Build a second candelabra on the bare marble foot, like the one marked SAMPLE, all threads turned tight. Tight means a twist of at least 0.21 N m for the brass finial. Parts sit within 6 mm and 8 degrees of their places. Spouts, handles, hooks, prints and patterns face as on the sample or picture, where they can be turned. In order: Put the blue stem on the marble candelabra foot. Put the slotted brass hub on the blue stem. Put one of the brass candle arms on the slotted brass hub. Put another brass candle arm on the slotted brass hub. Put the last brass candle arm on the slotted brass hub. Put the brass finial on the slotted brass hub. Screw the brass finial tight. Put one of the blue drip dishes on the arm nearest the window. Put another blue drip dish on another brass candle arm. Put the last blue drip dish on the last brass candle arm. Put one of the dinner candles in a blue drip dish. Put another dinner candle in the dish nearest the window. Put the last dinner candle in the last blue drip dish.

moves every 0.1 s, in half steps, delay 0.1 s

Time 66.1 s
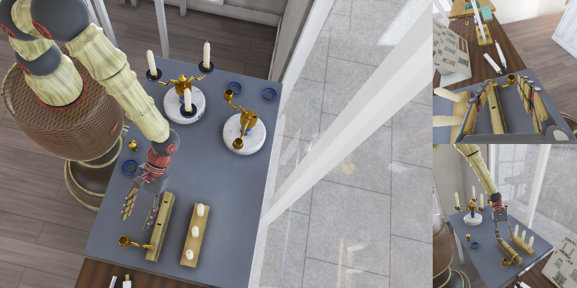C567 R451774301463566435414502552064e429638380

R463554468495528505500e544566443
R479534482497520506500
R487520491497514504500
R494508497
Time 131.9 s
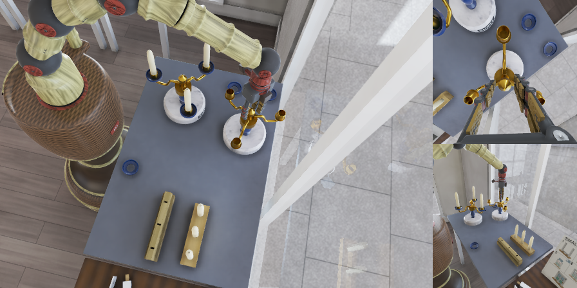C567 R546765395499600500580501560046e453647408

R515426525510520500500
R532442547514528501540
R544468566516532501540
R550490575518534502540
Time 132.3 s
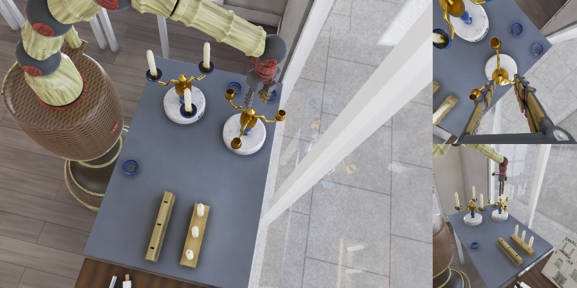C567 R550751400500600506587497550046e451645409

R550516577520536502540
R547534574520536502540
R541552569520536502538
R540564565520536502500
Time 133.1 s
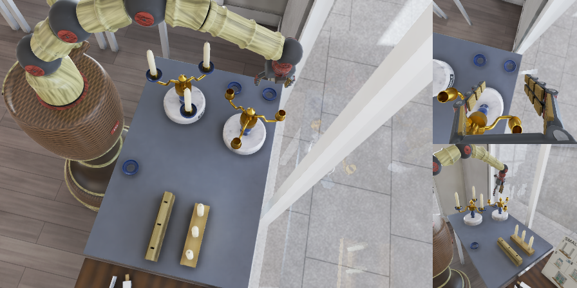C567 R568769428504595530600496501096e467663413

R519602536518536500500
R514600531518536500500
R510588522516532499500
R506572513513528498500
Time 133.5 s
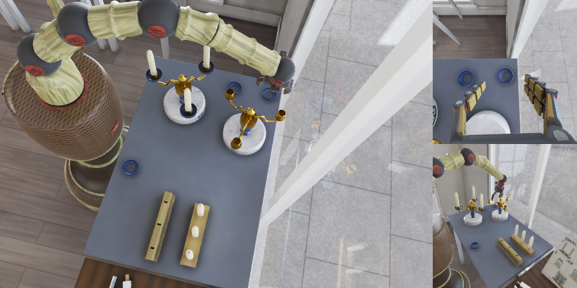C567 R573789436511591540597499476096e472674413

R503548507509520498500
R499528504504514499500
R498510502502508498500
hold
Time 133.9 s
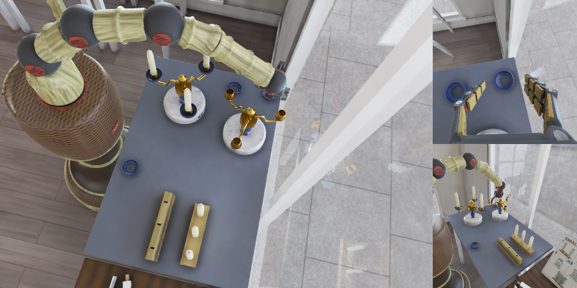C567 R575801439518588543592501462096e474680413

R496500499
hold
hold
hold
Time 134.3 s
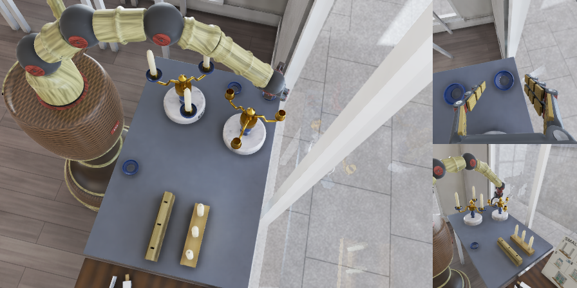C567 R575802439518588544592500460096e474680413

R497506504
R496518507
R498532512
R501536515500500500474
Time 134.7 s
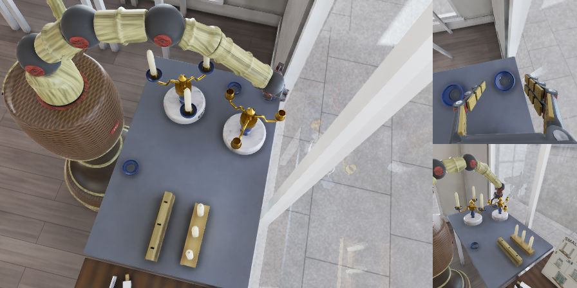C567 R575805440518588543592501460096e475681414

R502530513
R500520508
hold
hold
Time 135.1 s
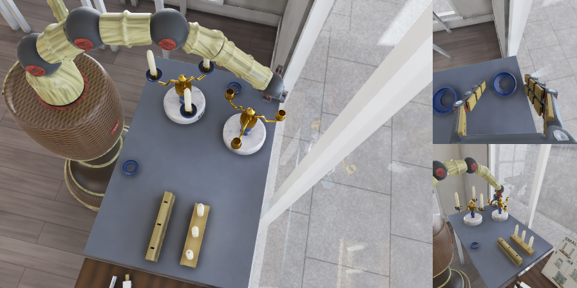C567 R576811442518588543592501460095e477686415

hold
R496496499500500498469
hold
hold
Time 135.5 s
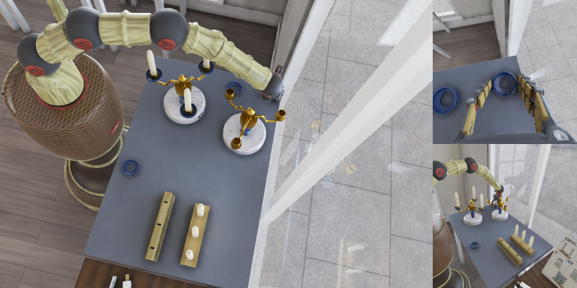C567 R575811442519588544592500460063e477687415

hold
hold
hold
R498496500500500500490
hold
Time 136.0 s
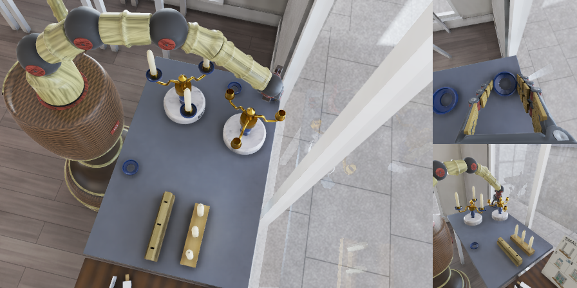C567 R575811442519588544592500460061e477686415

hold
hold
hold
hold
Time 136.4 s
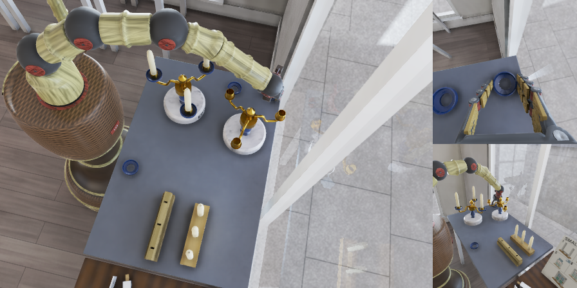C567 R575811442519588543592500460060e477687415

R496480499
R494460497500506500500
R494430489500516500500
R490410480500526502500
R488398469500532502500
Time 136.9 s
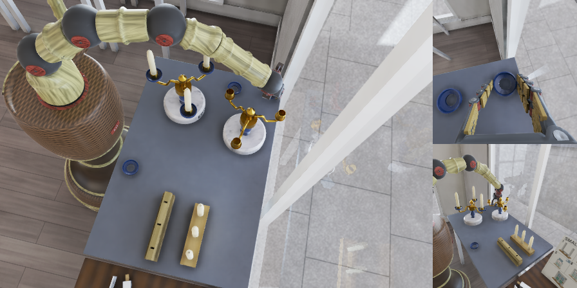C567 R575805442521588542590500456060e474681415

R486396458500534502500
R485398450500534502500
R487400442499534504500
R490404437499534504500
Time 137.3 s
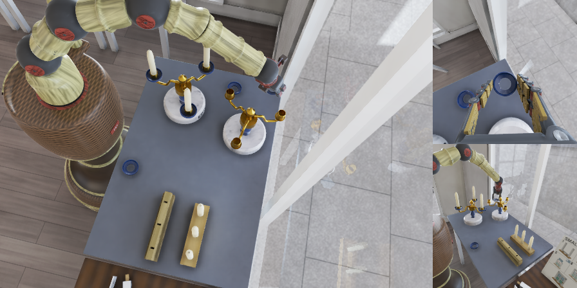C567 R573785434529588536577501436060e465663413

R491408433498536502500
R492414427498536502500
R495418420498538502500
R501430411498538500500
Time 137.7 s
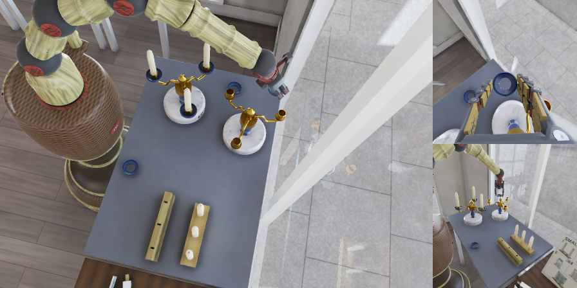C567 R571767421536589527559501419060e455650410

R506444407498536500500
R509470414500530498500
R510488427501524496500
R506508448501516496500
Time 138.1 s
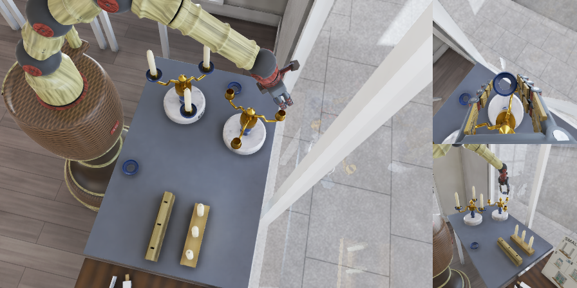C567 R573756403542589517537501407060e451645406

R502510468500510498500
R499506485
R497500495498502500500
hold
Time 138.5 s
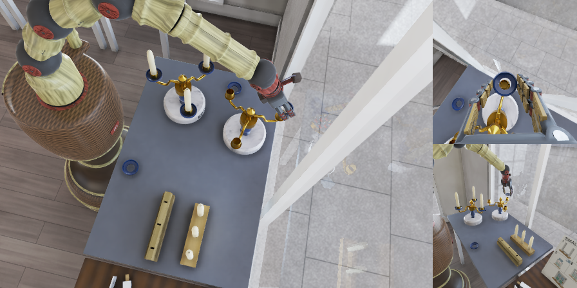C567 R574758396544588515530501404060e451646403

hold
hold
hold
hold
hold
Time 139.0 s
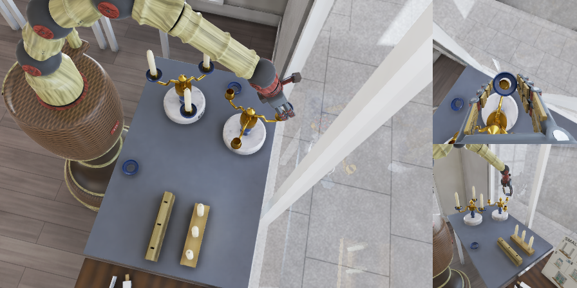C567 R574758396544589514529500404060e451646404

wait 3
R498502502
R498506502
R495508503
R496506501
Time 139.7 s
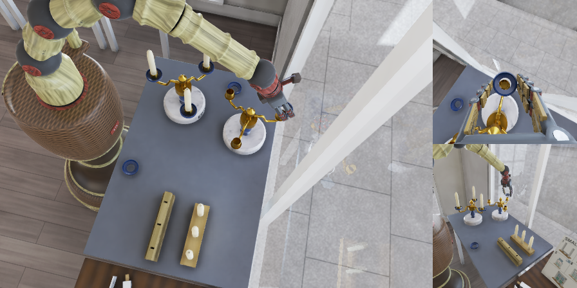C567 R574760396544589514529500404060e452647404

R496506501
R496508501
R496508501
R496508499
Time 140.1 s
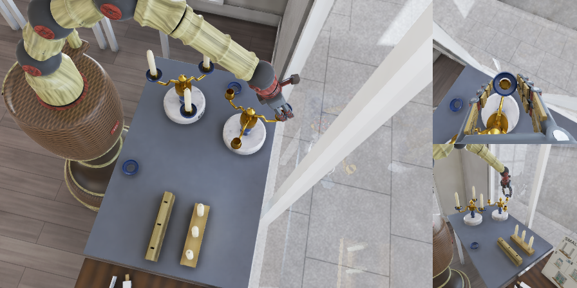C567 R574762397544589514529500404060e452647404

R498506500
R498508500
R498508500
R496508499
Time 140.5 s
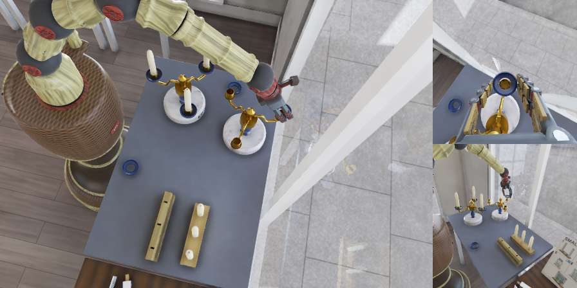C567 R574764397544589514529500404060e453648404

R496506499
R496506499
R496508499
R496508499
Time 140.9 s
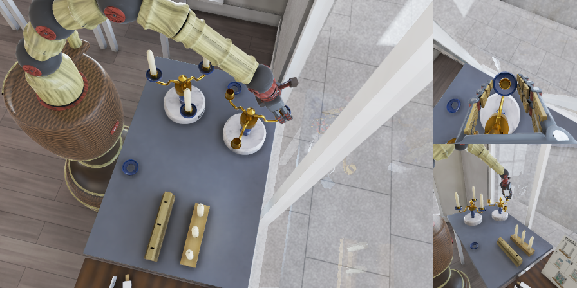C567 R574766397544589514529500404060e454649404

R496508499
R498506498
R498508498
R498508500
